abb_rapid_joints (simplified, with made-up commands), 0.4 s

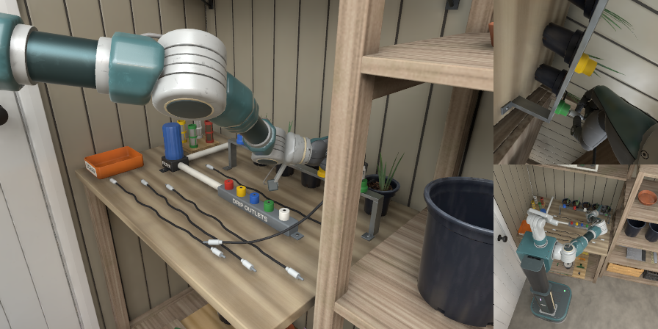R joints 81 30 -124 60 6 -61 46, 752 -362 138, 30 -92 -25, 95 30 1, 0, tips 15 40 105, 18 59 108, 6 45 63, -10 43 56, -22 42 51. Torso joints 749. Base. Camera 112 -748 480, 57 71 -41, 78 -63 -2
MoveAbsJ [80.9,30.1,-123.8,60.2,5.6,-61.3,45.5], v10, fine, tool0;
g_MoveTo 0.0;
Set_thumb [15.0,39.9,105.1];
Set_index [18.1,59.3,108.1];
Set_middle [6.2,44.9,62.9];
Set_ring [-10.3,42.7,55.8];
Set_little [-22.1,41.7,50.7];
Set_torso [749.3];
Set_base [0.0,0.0,0.0];

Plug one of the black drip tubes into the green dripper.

MoveAbsJ [78.6,29.4,-123.9,58.1,5.0,-60.1,46.6], v60, fine, tool0;
Set_thumb [22.0,65.9,82.1];
Set_index [26.1,26.3,81.1];
Set_middle [6.2,44.9,62.8];
Set_ring [-10.5,43.1,56.4];
Set_little [-21.4,41.1,51.3];
Set_torso [748.4];
Set_base [-0.1,0.0,0.0];
